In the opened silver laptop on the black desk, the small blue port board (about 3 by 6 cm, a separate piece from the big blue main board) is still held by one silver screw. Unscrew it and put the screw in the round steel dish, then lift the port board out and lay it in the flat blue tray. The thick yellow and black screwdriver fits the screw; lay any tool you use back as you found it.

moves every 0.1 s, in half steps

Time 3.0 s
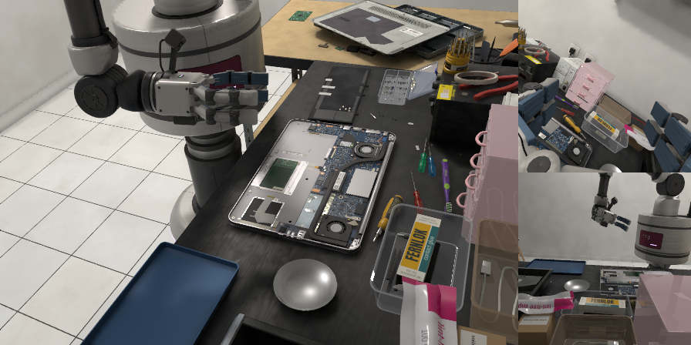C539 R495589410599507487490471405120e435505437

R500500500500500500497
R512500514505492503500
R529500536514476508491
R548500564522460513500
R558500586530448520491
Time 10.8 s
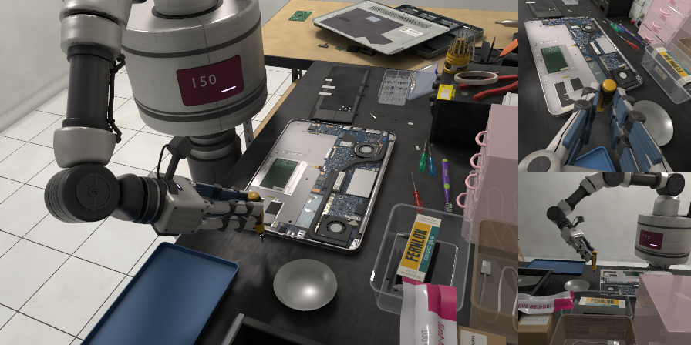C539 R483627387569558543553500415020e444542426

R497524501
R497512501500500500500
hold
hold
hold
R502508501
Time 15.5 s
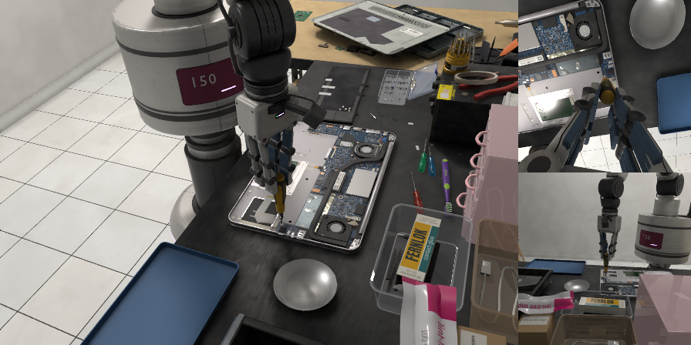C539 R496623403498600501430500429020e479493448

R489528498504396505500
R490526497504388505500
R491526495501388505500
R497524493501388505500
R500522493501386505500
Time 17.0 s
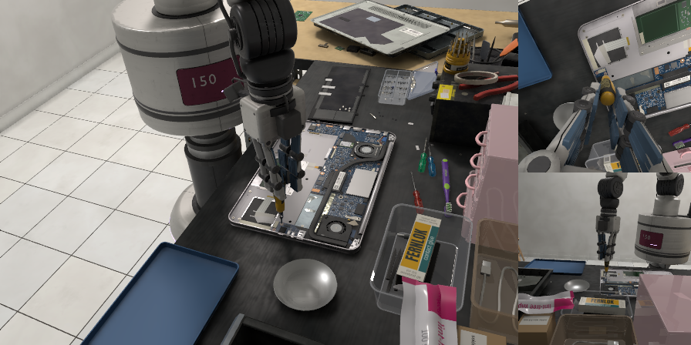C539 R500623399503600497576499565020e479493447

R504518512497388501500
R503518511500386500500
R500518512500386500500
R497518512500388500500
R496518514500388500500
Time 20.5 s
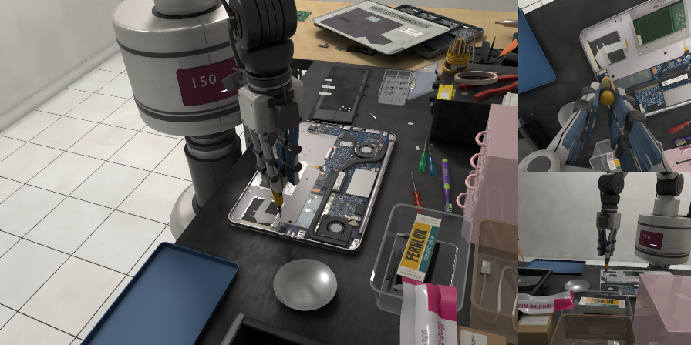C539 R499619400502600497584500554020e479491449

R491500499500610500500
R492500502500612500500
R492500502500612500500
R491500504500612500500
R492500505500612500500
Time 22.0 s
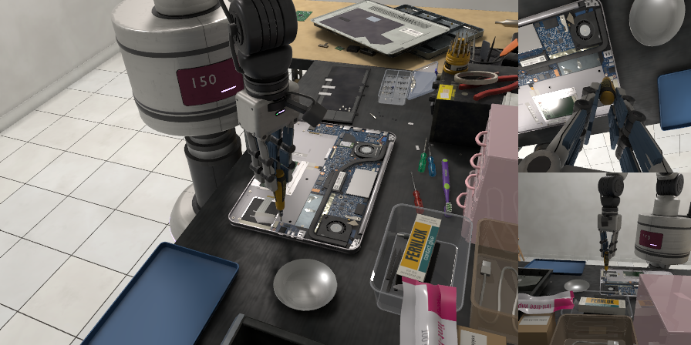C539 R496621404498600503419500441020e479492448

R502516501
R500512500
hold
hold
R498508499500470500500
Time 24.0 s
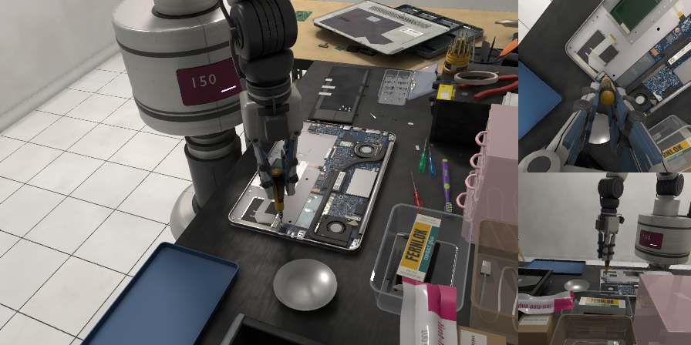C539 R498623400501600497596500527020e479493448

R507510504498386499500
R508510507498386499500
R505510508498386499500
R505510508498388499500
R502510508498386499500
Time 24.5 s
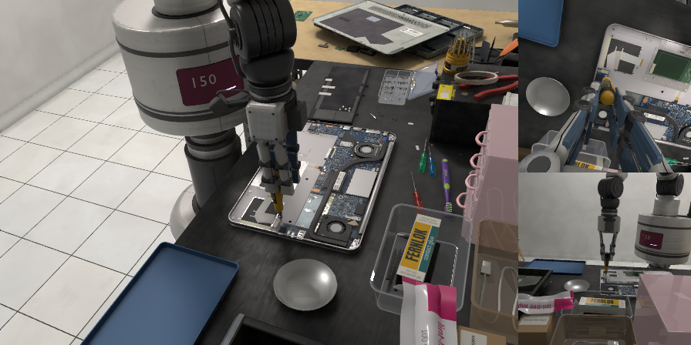C539 R499623401503600499526500597020e479493448

R501510510498386499500
R499510509500386500500
R498510508500386500500
R495510509500386500500
R493510508498386499500
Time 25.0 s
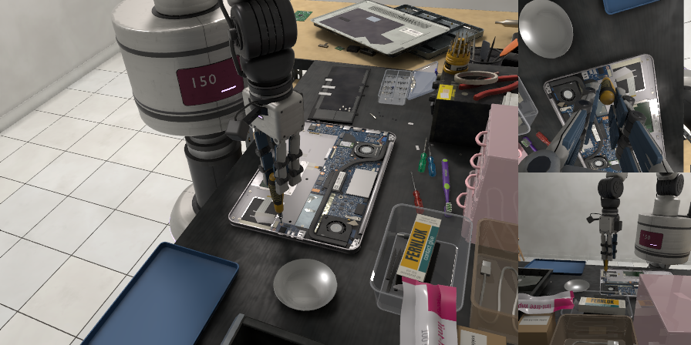C539 R499623403502600503430500571020e479493448

R493510508500386500500
R492510505500390500500
R492510502502402501500
R493506503502422501500
R496492502500454500500
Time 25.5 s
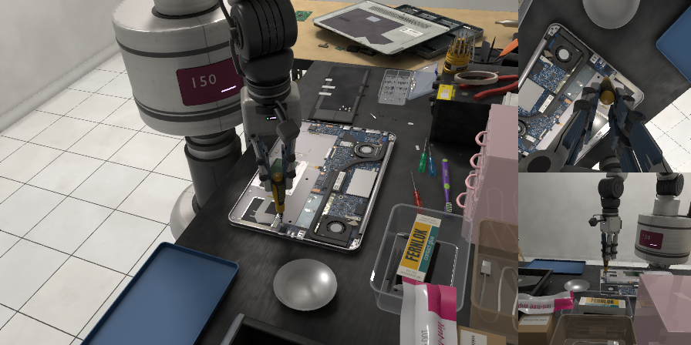C539 R497623404500600503401500489020e479493448

R499478502
R498478499
hold
R500500500
hold
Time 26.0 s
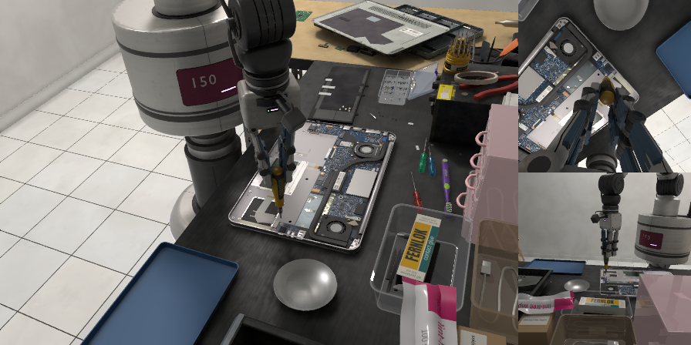C539 R497619404500600503402500481020e478491449

R500500500500504500500
R503500499500530500500
R505500499500560500500
R505498499500586500500
R507500497500602500500
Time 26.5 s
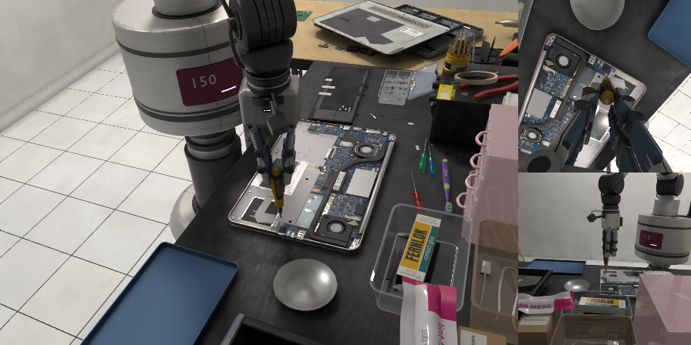C539 R498619404501600503402500521020e479491449

R508500495500610500500
R508500495500610500500
R506500494498610499500
R502500492498610499500
R500500493500610500500
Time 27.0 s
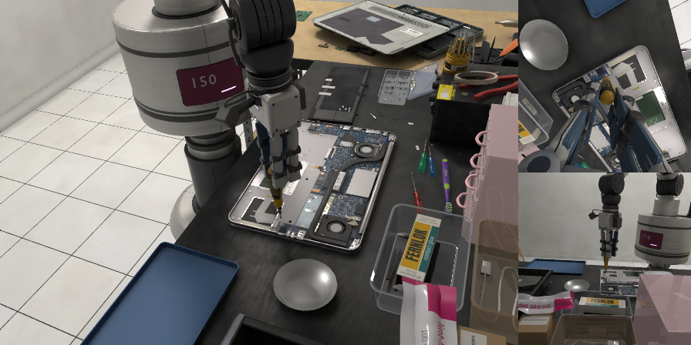C539 R499619402503600500467501594020e479491449

R500500493501612498500
R500500493501612498500
R497498493500610500500
R495500492500610500500
R494500494500610500500
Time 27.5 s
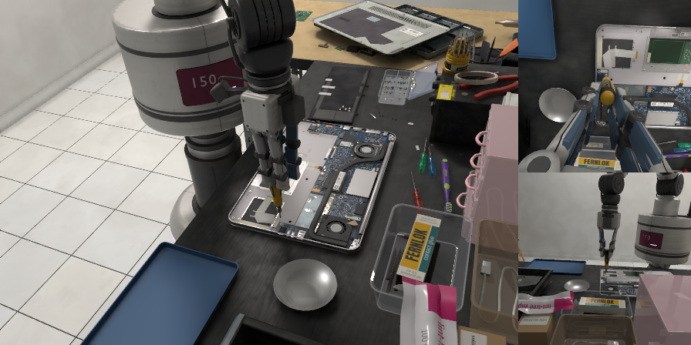C539 R499619400503600497564500577020e478491449

R493500496500612500500
R494500499500610500500
R494500499500610500500
R493500500501612498500
R492500502501612498500
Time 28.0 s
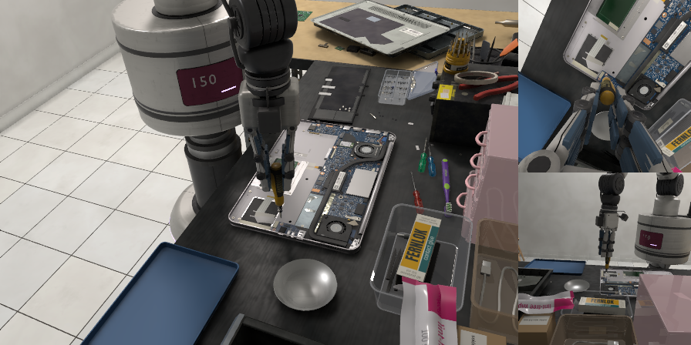C539 R497619400499600496599500484020e479491449

R492500505500610500500
R494500506500612500500
R494500506500612500500
R496500507500612500500
R499502506501612498500
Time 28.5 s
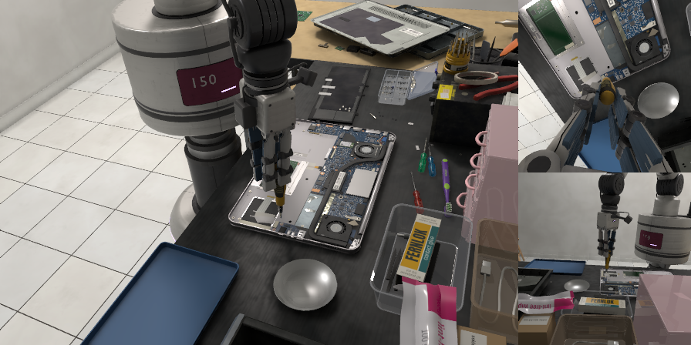C539 R495619401497600498546500411020e479491449

R500504507501610498500
R500506507500610500500
R502506508500612500500
R505506508500610500500
R504506505500594500500
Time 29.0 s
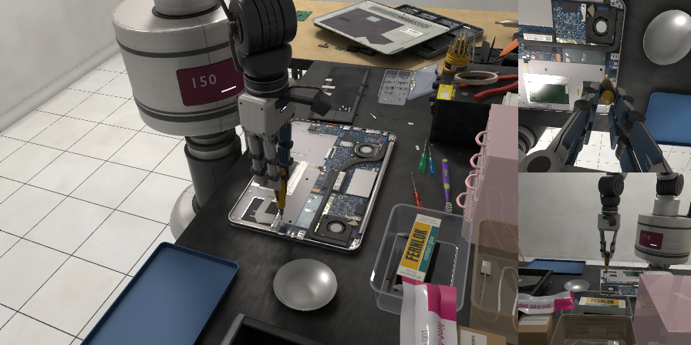C539 R496621403497600502439500420020e479492449

R505506503500574500500
R503510502500542500500
R500514500500516500500
R500512500
hold
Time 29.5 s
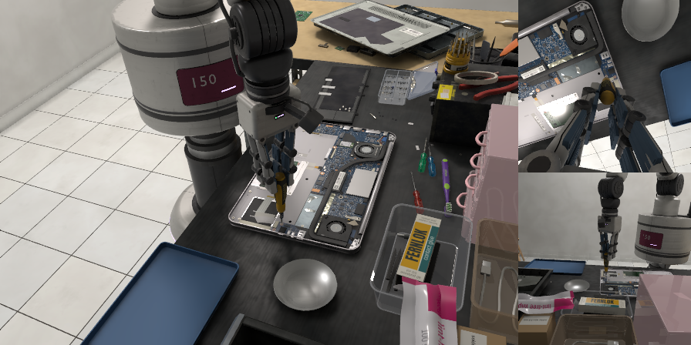C539 R496623404499600503415500447020e479493448

hold
R498510499500468500500
R495510497500436500500
R495510497500412500500
R493510496500396500500
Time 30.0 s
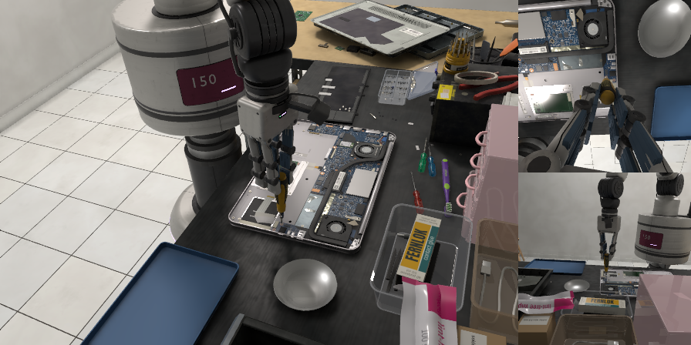C539 R496623403498600502442500418020e479493448

R496510495499390502500
R497510493499388502500
R498510492501386503500
R500510493499386502500
R501510494499386502500
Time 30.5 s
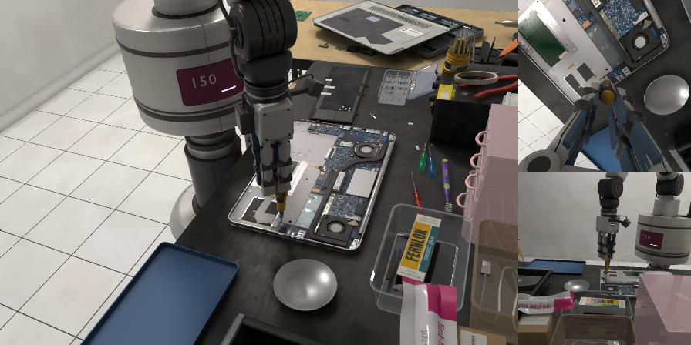C539 R496623401498600499539500408020e479493448

R504510493499386502500
R504510493499386502500
R505510496497386501500
R507510497498386499500
R508510498497386501500
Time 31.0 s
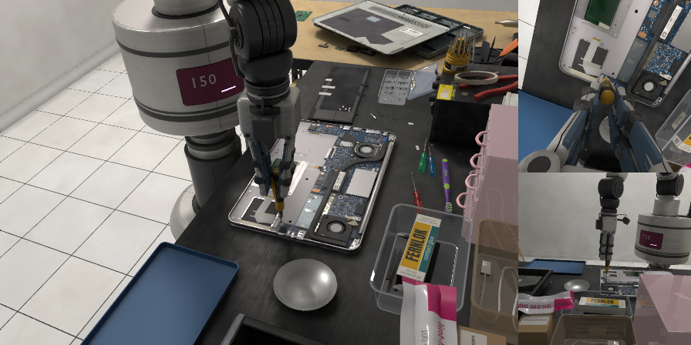C539 R497623400500600497599500487020e479493448

R507510500497386501500
R508510502498386499500
R508510502500386500500
R507510504500388500500
R506510506498386499500
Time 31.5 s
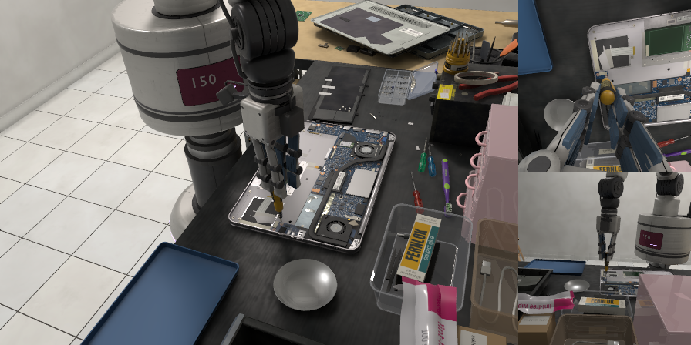C539 R499623400502600498562500578020e479493448

R504510509499386497500
R502510508499386497500
R502510508500386500500
R499510509500388500500
R499510509501386498500
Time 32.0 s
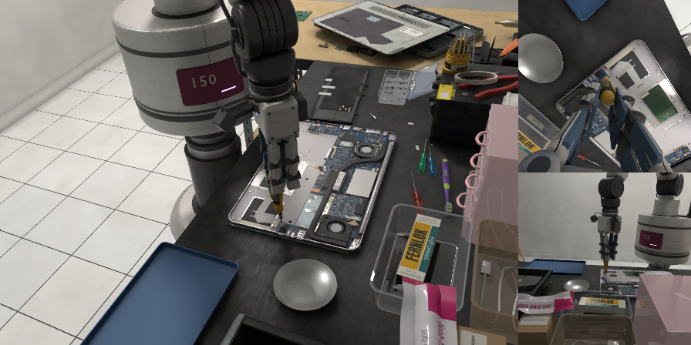C539 R499623402502600501464500593020e479493448

R495510509501386498500
R495510509500386500500
R493510508500388500500
R492510505502390501500
R493510503503402499500
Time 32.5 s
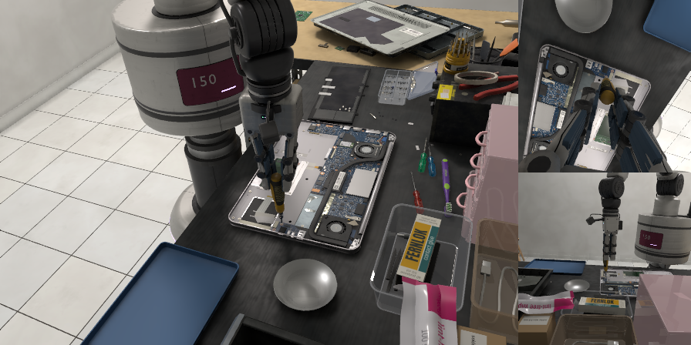C539 R498623404501600502402500518020e479493448

R493506503502422501500
R496492502500454500500
R498478503502482501500
R498478499
hold
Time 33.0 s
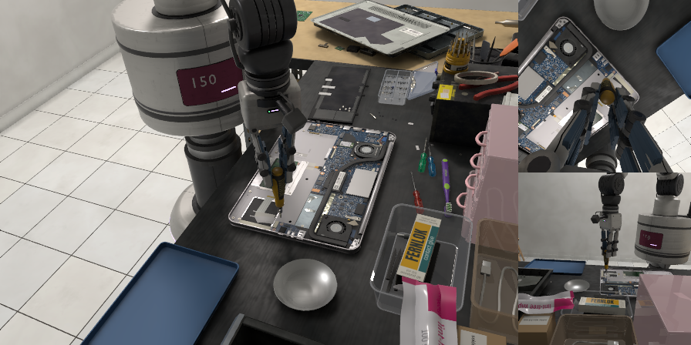C539 R497619404499600503402500481020e479491449

R500500500
hold
R500500500498504499500
R503500499498530499500
R504500498500560500500
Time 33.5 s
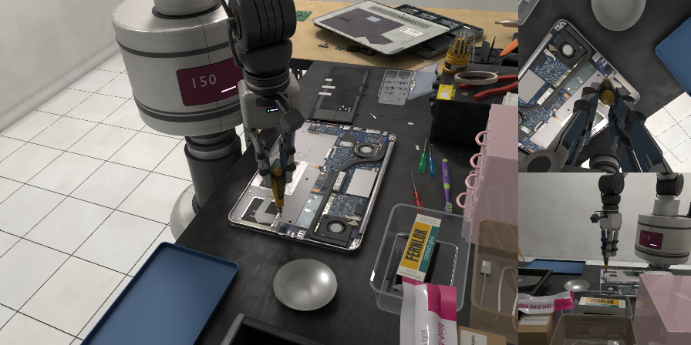C539 R497619404500600503401500490020e478491449

R505498496500586500500
R507500497500602500500
R507500497500610500500
R505500496500610500500
R504500493500610500500
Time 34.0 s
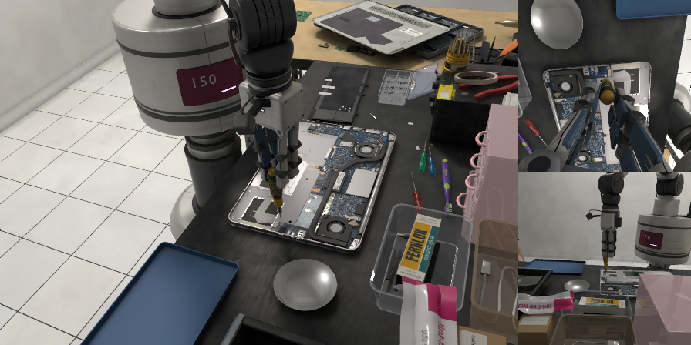C539 R499619403502600502432500573020e478491449

R503500495500612500500
R501500494500612500500
R501500494500610500500
R500500493500612500500
R497500493500612500500
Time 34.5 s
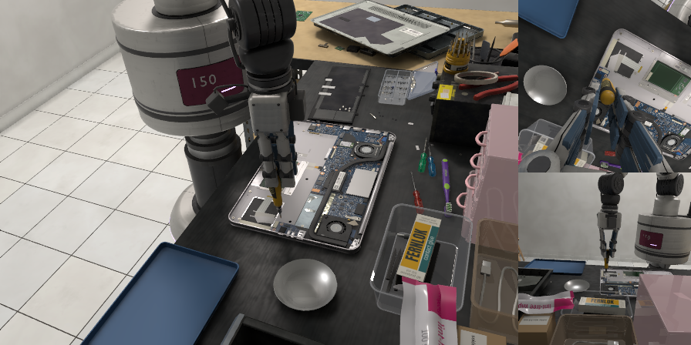C539 R499619401503600499528500596020e479491449

R496500495500610500500
R496498495500610500500
R495498497500610500500
R494500499500612500500
R493500500500612500500
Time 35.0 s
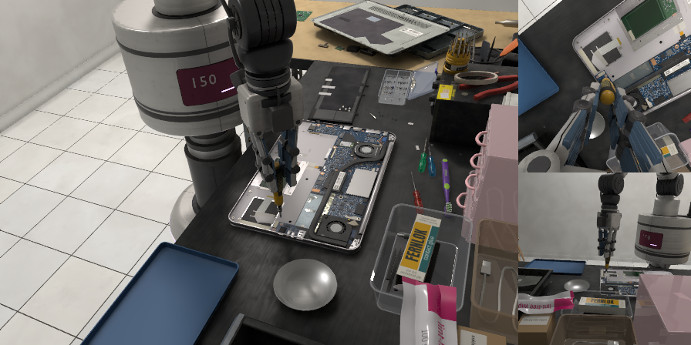C539 R498619400501600497597500525020e478491449

R493500500500610500500
R495500501500612500500
R495500504500612500500
R495500504500612500500
R495500504500612500500
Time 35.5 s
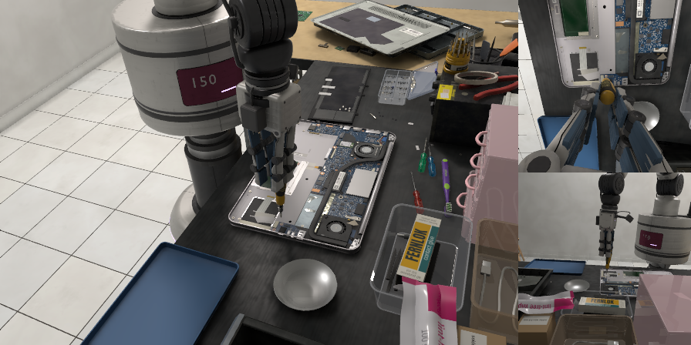C539 R496619401498600498571500430020e479491449

R497502505501610498500
R499502506501610498500
R499504506500610500500
R500506507500612500500
R503506507500612500500
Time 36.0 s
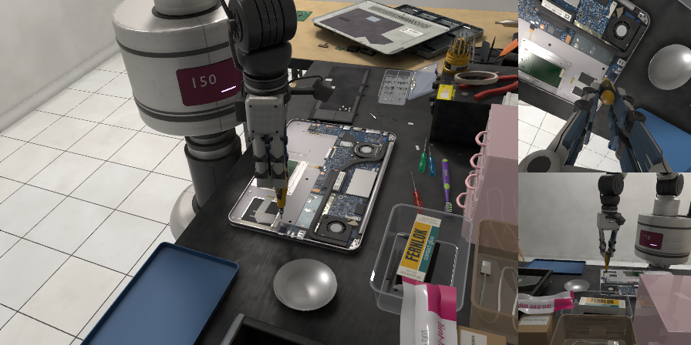C539 R496620402497600501477500403020e479491449

R504506505500608500500
R504506505500596500500
R503506502500576500500
R502510501500544500500
R500516500
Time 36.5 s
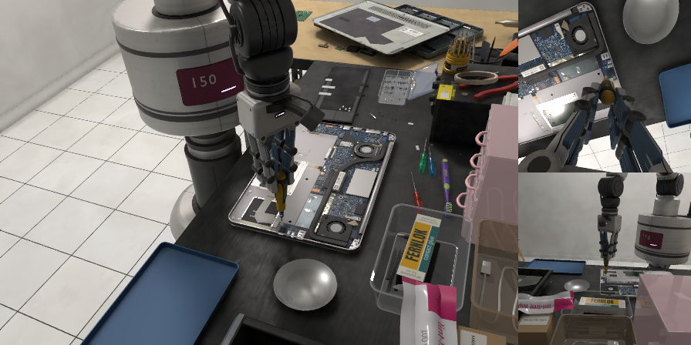C539 R497622403499600503416500446020e479493448

R500512500500502500500
hold
hold
hold
hold
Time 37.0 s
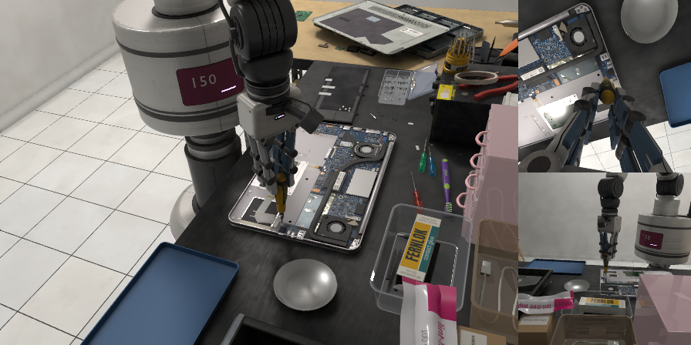C539 R497623403499600502415500447020e479493448

hold
R497510501500470500500
R496510500500436500500
R496510500500410500500
R495510497499396502500
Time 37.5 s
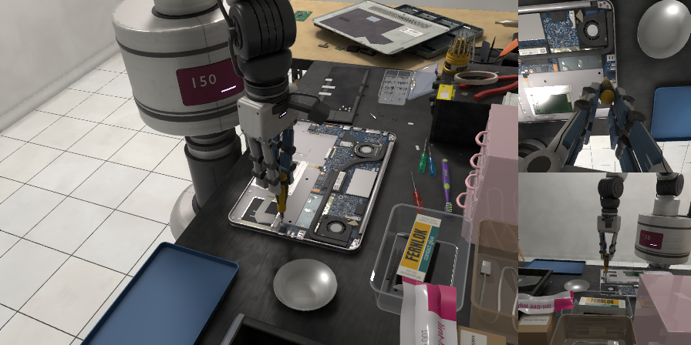C539 R496623403499600501442500418020e479493448

R496510495501390503500
R497510493501388503500
R499510495499388502500
R499510495499386502500
R501510494499386502500
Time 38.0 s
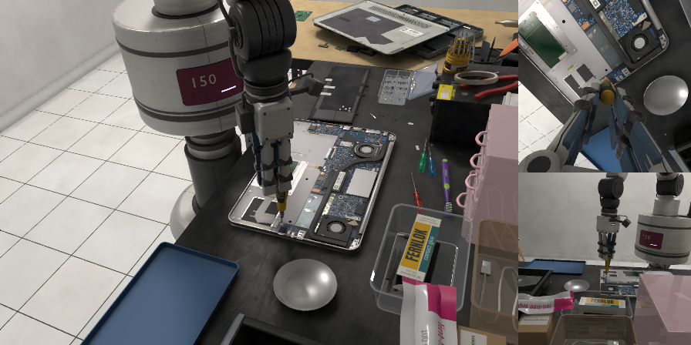C539 R496623401498600499539500408020e479493448

R503510495499386502500
R503510495499386502500
R505510496497384501500
R507510497497386501500
R505510499497386501500
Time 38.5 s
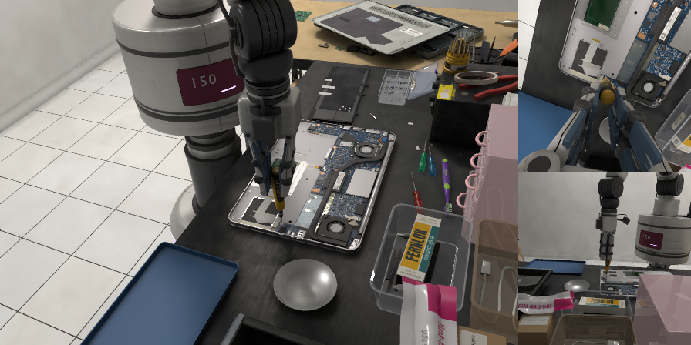C539 R497623400500600498599500487020e479493448

R507510500498386499500
R507510500498386499500
R506510501498388499500
R507510504498386499500
R506510506498386499500
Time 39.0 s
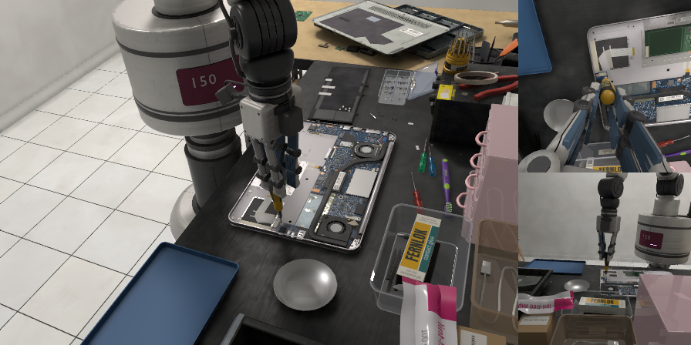C539 R499623401502600499562500579020e479493448

R503510507498386499500
R503510507500388500500
R500510507500388500500
R500510507500386500500
R498510508501384498500
